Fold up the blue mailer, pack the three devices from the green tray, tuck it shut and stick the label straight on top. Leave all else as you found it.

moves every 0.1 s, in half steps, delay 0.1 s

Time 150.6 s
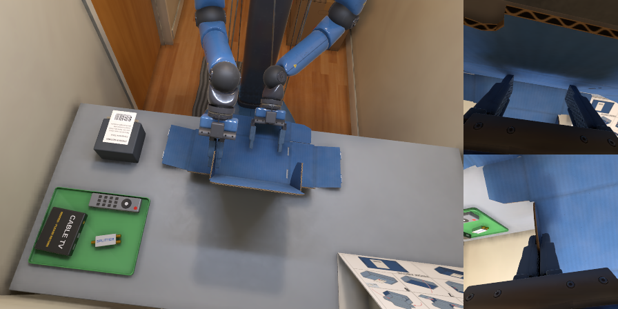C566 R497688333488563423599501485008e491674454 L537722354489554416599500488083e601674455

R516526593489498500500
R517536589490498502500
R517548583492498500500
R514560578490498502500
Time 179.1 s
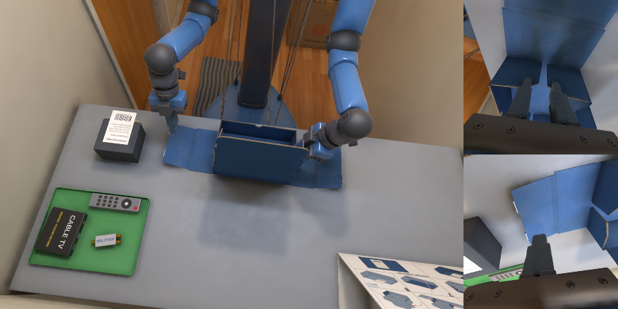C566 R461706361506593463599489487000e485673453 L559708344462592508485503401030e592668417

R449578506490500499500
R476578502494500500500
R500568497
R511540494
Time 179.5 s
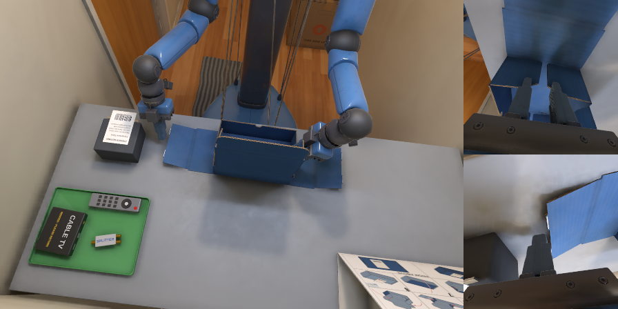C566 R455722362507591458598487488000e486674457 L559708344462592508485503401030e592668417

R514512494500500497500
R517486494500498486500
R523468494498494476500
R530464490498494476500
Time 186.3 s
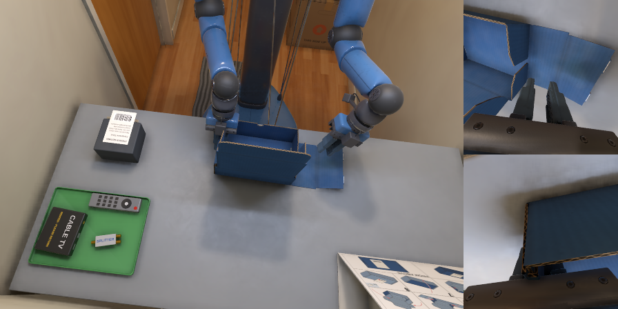C566 R500723356494592462599500484015e490674456 L585701342464591479593532480025e598672429

L587534479482494493500
L583544480482494493497
L575546480483496495497
L545532485490498496500
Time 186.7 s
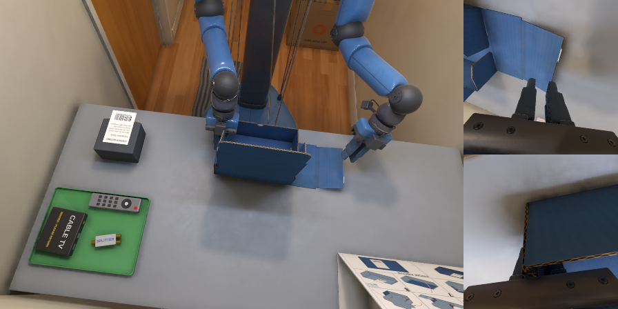C566 R500723356494592462599500484015e490674456 L603709340468588466594527480019e600673434

hold
hold
L498504493500500500497
hold
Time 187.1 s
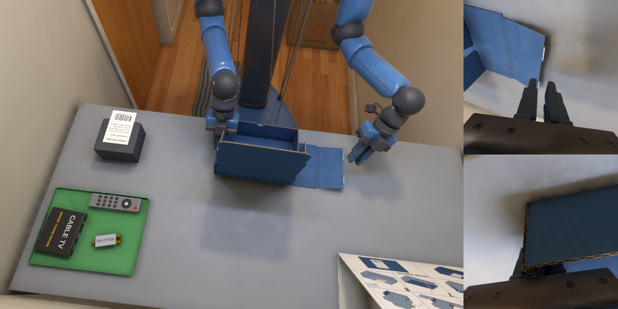C566 R500723356494592462599500484015e490674456 L603710339468588465594526480013e600673435

L500506494501500499497
hold
L498504493500500500497
hold
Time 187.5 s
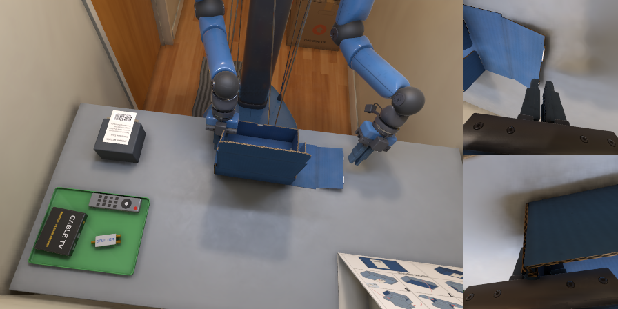C566 R500723356494592462599500484015e490674456 L603710339469588465595526480004e600673435

L500504494500500500497
hold
hold
hold
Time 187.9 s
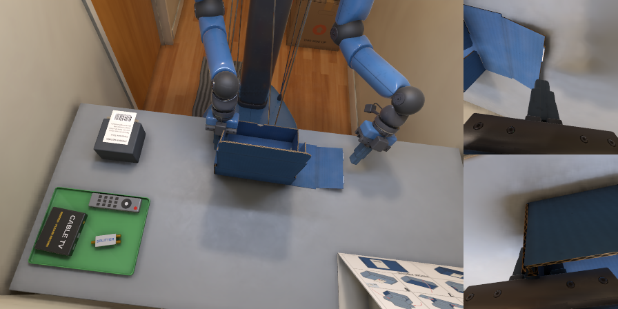C566 R500723356494593462599500484015e490674456 L603710339469588464594525479000e600673435

hold
hold
hold
hold
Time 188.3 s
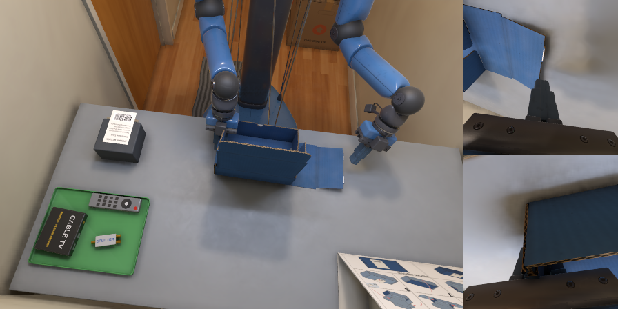C566 R500723356494593463599500484015e490674456 L603710339469588464594525479000e600673435

hold
hold
hold
hold
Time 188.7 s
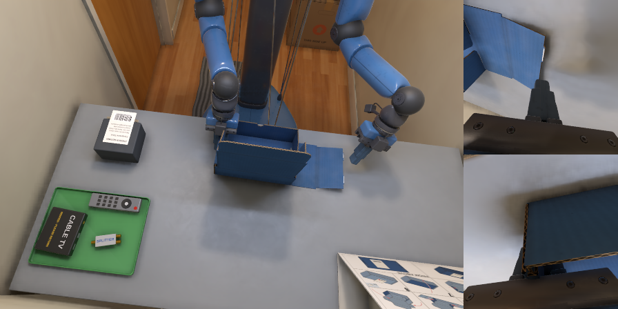C566 R500723356494593463599500484015e490674456 L603710339469588464594525479000e600673435

hold
hold
hold
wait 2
R500526494493500502490 L503532494504502507500
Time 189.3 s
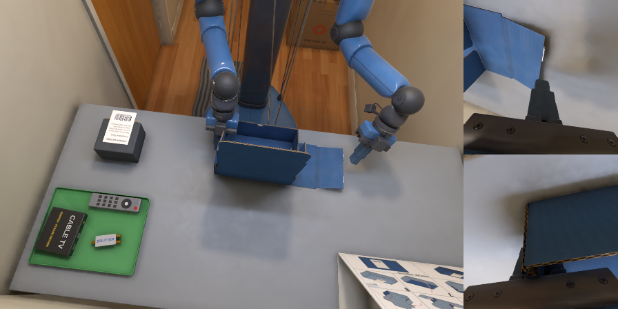C566 R500723356494593463599500484015e490674456 L603710339469588464594525479000e600673435

R500518494 L506560494504502513500
R501516493 L501562496502500510500
L496550499
L490528499
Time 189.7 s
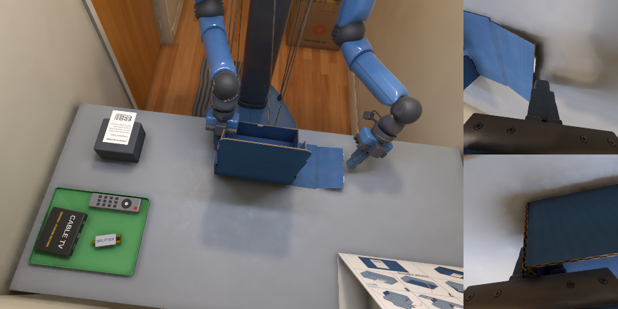C566 R500723356494592462599500485014e490674456 L603721339462586466592532479000e601673435

L486506500
L483486500
L480472500
L473466502
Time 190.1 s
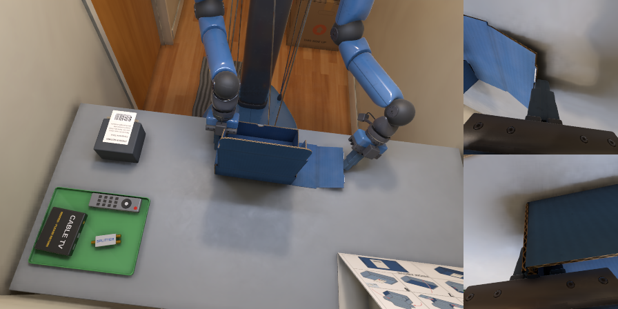C566 R500723356494592462599500485014e490674456 L601720340463586466593532479000e600673436

L467464502
L460468503
L458476503
L455500504
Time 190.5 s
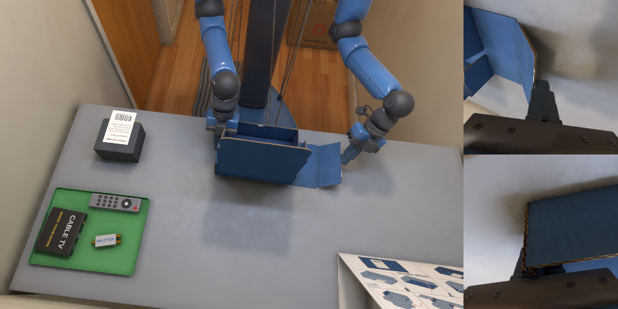C566 R500723356494592462599500485014e490674456 L594712341463586466593531480000e599673438

L451516505
L448488505
R501518496 L441460507501502499500
L431446505494500494500
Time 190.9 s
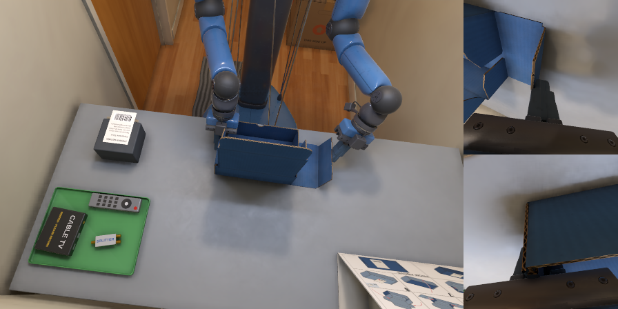C566 R500723356494592462599500485014e490674456 L584709342463587466593531480000e597674440

L422450508486496489500
L418466510483494483500
L418482510484494479500
L428498508488494478500
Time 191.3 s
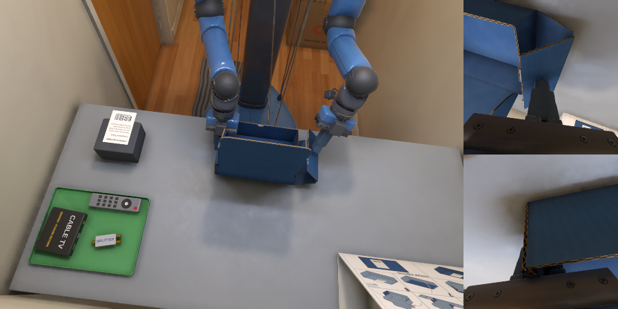C566 R500723356494592462599500485014e490674456 L567699345474586456596519480000e595674446

L438510507495494476540
L448518505497494475540
L462518502498494476540
L487510499500496483540
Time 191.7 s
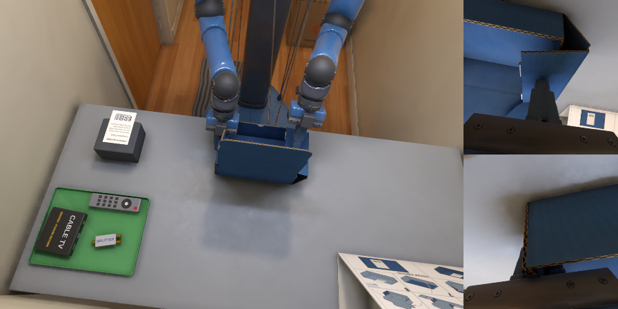C566 R500723356494592462599500485014e490674456 L553701347496586450599496485011e592674443

L511502494500498492540
L521502493501498499540
L521502493501500501528
L520502494
